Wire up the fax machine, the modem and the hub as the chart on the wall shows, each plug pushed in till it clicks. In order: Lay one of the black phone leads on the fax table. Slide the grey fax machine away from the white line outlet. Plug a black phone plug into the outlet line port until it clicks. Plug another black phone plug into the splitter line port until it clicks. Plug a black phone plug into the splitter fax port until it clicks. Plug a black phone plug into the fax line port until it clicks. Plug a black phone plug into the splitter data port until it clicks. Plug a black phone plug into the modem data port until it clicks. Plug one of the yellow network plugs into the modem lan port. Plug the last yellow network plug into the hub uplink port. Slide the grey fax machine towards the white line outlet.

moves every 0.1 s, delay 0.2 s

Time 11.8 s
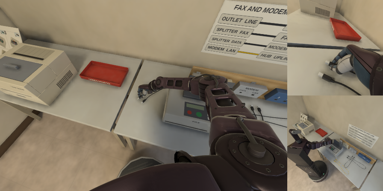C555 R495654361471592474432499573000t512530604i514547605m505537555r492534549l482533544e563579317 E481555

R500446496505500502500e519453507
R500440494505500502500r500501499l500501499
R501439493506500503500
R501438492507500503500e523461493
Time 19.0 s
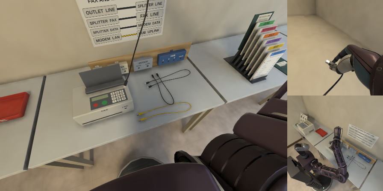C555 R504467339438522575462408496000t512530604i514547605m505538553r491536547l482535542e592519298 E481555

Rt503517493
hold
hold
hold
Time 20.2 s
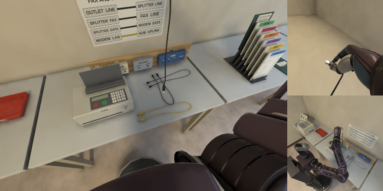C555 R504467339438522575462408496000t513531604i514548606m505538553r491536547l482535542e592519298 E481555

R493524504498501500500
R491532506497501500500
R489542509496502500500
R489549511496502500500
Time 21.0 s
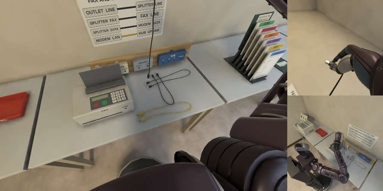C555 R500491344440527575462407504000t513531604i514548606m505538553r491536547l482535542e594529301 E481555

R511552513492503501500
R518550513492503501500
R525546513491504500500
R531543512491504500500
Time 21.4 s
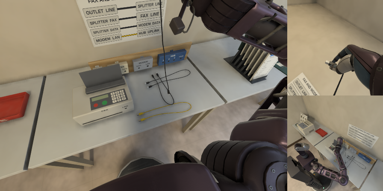C555 R501509349442532575464408512000t513531604i514548606m505538553r491536547l482535542e597538299 E481555

R535539512491504500500
R538537512491504500500
R540534512490504500500
R542534512489505501500
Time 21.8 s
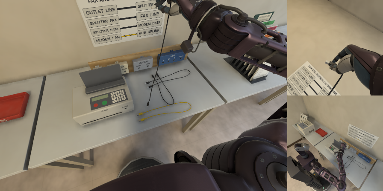C555 R513526354446540574465409524000t513531604i514548606m505538553r491536547l482535542e604544289 E481555

R543532512489505501500
R543532511489505501500
R543531511489505501500t504517493
R543532511489505501500
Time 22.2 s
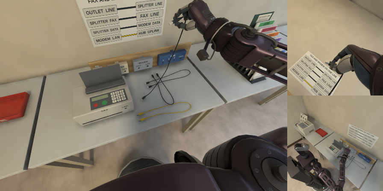C555 R531540359450550570469414539000t513531604i514548606m505538553r491536547l482535542e610545277 E481555

R543532512488505500500
R542533513488505500500
R541534513488505501500
R539536514488506501500
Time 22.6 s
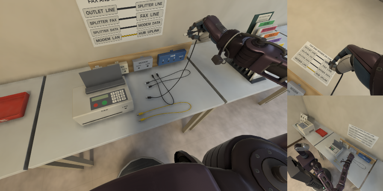C555 R547553363453560565473420553000t515531604i514548606m505538553r491536547l482535542e612545268 E481555

R537537514487506501500t501516494
R535540516486506501500
R531542517485506501500
R526544519485507500500
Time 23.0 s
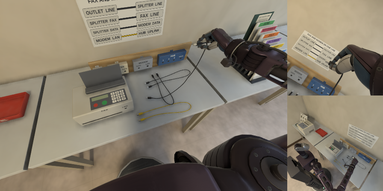C555 R562567368456569558478429567000t515531604i514548606m505538553r491536547l482535542e612546266 E481555

R519546520486507500500
R512547521486507501500
R504547522487506501500
R497546521487506501500
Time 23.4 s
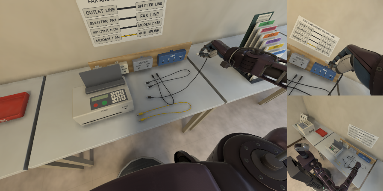C555 R572584375460578548485443581000t515530604i514547605m505538553r491536547l482535542e611545273 E481555

R490544520488505500500
R484543519489505500500
R478541518489505500500
R473543514489506500500
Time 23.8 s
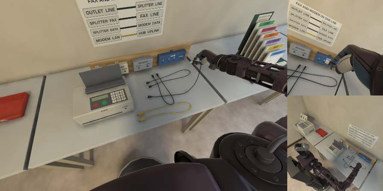C555 R572600381460583538491455589000t515530604i514547605m505538553r491536547l482535542e607550284 E481555

R468543508489506500500
R464541501490505500500
R460537493490504500500
R458534487491504500500
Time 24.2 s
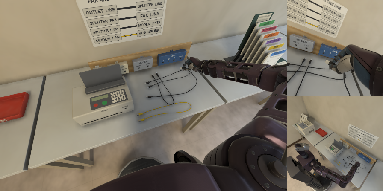C555 R561618387462588527498470595000t514530604i514547605m505538553r491536547l482535542e599552297 E481555

R457531481491504500500
R457529478492504501500
R456526476493503501500e484513513
R455524476493503501500e484516511
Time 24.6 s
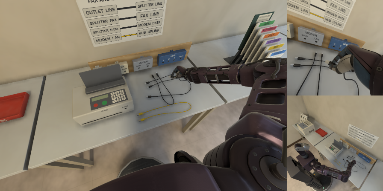C555 R546631382463591519504481598000t514530604i514547605m505538553r491536547l482535542e591553307 E481555

R454523476494503500500e481515513
R453524478494502500500
R452525481494502500500
R451525486494502501500
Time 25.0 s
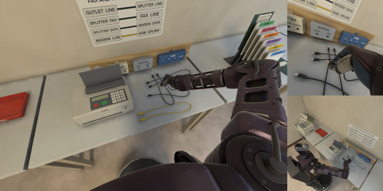C555 R529640373462592512508490599000t514530604i514547605m505538553r491536547l482535542e584558312 E481555

R455524490495502500500t500517494i503482492
R460522493496502500500e465516513
R468517496e470512510
R475513498498501500500
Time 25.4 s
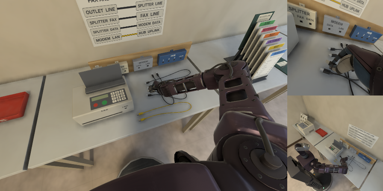C555 R512650368462592507510497599000t514530604i513547605m505538553r491536547l482535542e572565318 E481555

R483509499
R489505499
R493504499
hold
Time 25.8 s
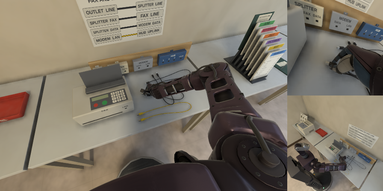C555 R503655368462592505512500599000t513531604i513547605m505538553r491536547l482535542e563569321 E481555

R498502499
hold
hold
hold
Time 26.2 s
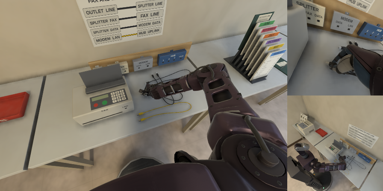C555 R502655368462592505512500599000t513531604i513547605m505538553r491536547l482535542e561570322 E481555

hold
Rt502516494i503483493
Rt501508497i501492497
Rt500499500i499500500
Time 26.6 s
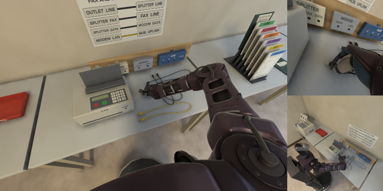C555 R502655368462592505512500599000t513531604i513547605m505538553r491536547l482535542e561570322 E481555

Rt500498500i499502500
Rt500496500i499504500
R500500499500501501500t500490500i499510499m500499502r500499502l500499502
Rm500499504r500499503
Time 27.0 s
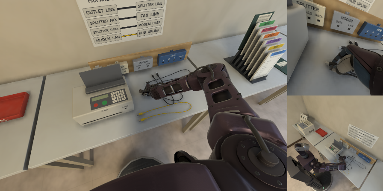C555 R502656367462593505512500599003t513528604i514549606m505538553r491536547l482535542e561570321 E481555

R500499499500500500500t500495500m500498504r500498506l501498505
Ri500502500m500500505r500500504l500500503
R500495500500499500500r500500502l500500502
R500489500500499501500m500500504r500500502l500500501
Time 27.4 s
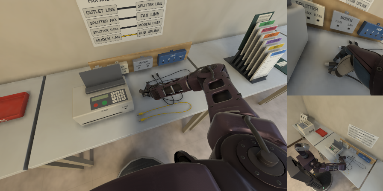C555 R502656367462592505512500599015t513520604i513559605m505536557r491534551l482533546e561570321 E481555

R499479500500498504500m500500502
R498469499499496506500m500500502l501500501
R497463500499493510500r500500502l501500501e520478498
R495463500499490513500l500500501
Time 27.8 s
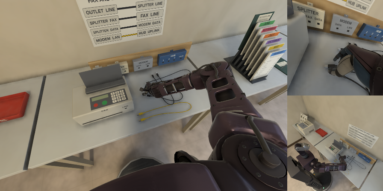C555 R502651368459591504510501599015t513520604i513559605m505536561r491534554l482533548e563568321 E481555

R494469500498489516500l500500501
R494476500498488517500l500500501
R494481501498488517500
R494486500498488517500
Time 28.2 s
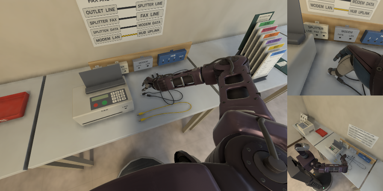C555 R500638368444583496498503600015t513520604i513559605m505536562r491534555l482533549e571561320 E481555

R492489500498488517500
R490492499498488517500
R488497498499489515500
R486503497499490514500
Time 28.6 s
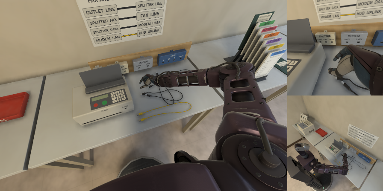C555 R496632368429569484481503598015t513520604i513559605m505536562r491534555l482533549e575564317 E481555

R485510496499493511500
R486514496499495508500
R489513496
R492509497500499502500
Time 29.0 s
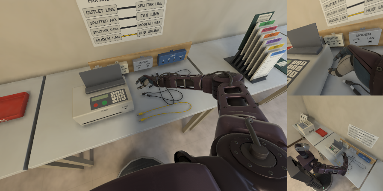C555 R491634366421556474469501595015t513520604i513559605m505536562r491534555l482533549e572573315 E481555

R495505498
R497503499
R499501499
hold
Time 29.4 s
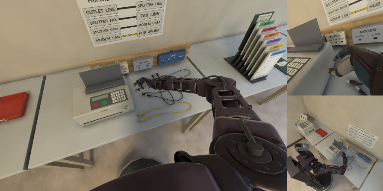C555 R489637366420554473468500595015t513520604i513559605m505536562r491534555l482533549e569579314 E481555

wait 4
R500499499
hold
hold
hold
Rt500499501i500501501m500500502
Rt500492501i500509502m499499510r500499505l501499502
Rt500481501i501519501m498511529r500501523l501498514
Rt500474499i503525499m498537539r498524543l499510534
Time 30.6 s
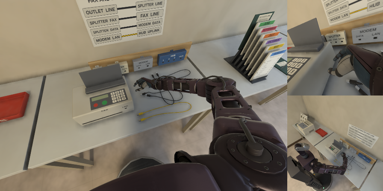C555 R489637366420554473468500595015t513520604i513559605m505536562r491534555l482533549e569579314 E481555

Rt500477498i503518498m499546530r497553539l494538538
Ri504511498m500539513r497553521l493555520
Rm500522502r501531503l494543501
Rm500511499r501512498l500518495
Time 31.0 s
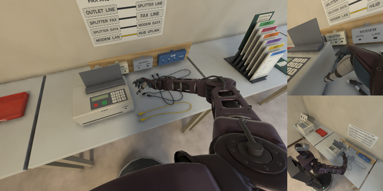C555 R489637366420554473468500595069t513495605i515585605m503567604r489556600l481544585e569579314 E481555

Rl501506497
hold
R498499498500499500500
R496500498501499500500
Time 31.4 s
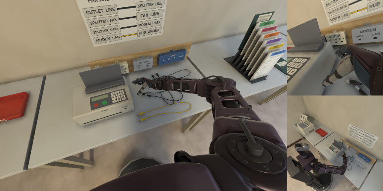C555 R489637366420554473468500595081t513489603i518588605m503589605r489589602l477584588e569579314 E481555

R492501496501499500500
R489503495
R486503494
R484504494
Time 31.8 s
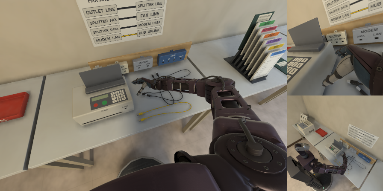C555 R488638365420554472467500594081t513489603i518588605m503590605r489590602l477588586e568579314 E481555

R483504494
R483504493
R483503493
R483502493500501500500
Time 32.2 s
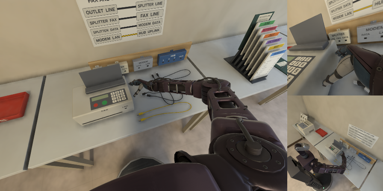C555 R482639363420554472467500594081t513489603i518588605m503590605r489590602l477588586e565581315 E481555

R480501491500502500500
R476500488500503500500
R471501485500503500500
R467501484t509504503
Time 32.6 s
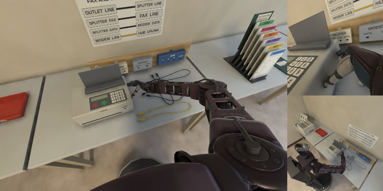C555 R478640362420554475470499595081t509487602i515590604m503590605r489590602l477588586e562583314 E481555

R463502483t515506504i507497502
R461501482t520509506m501498501
R460501481t523510506i509493503m502497501
R460500481t526511507i509491504
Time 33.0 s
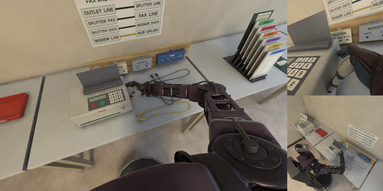C555 R473640361419556479475499597081t498484598i512593602m502592604r489590602l477588586e560585313 E481555

R461500482t528512507i510489505m503496502
R460499481499497503500t531514506i510488505
R460499481t531515506i509486505m503496501
R460498481t532517506i508485506
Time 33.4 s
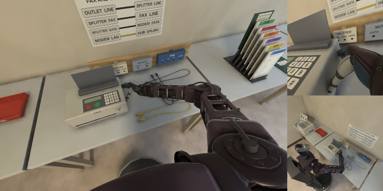C555 R467640358420556479474499597081t500484599i514596601m502591605r489590602l477588586e557587313 E481555

R462498482t532517505i508484506
R467497484t531518504i508483506
R471497486499498502500t529518503m500501500
R476497488t527518503i507484505m499502500
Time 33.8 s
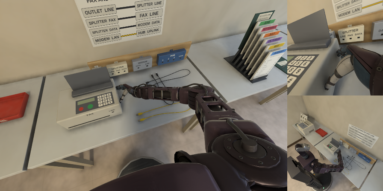C555 R460641355420556478473500596081t507486601i517594602m505588606r489590602l477588586e553589313 E481555

Rt525517501
Ri505486504
Rt521517501
hold
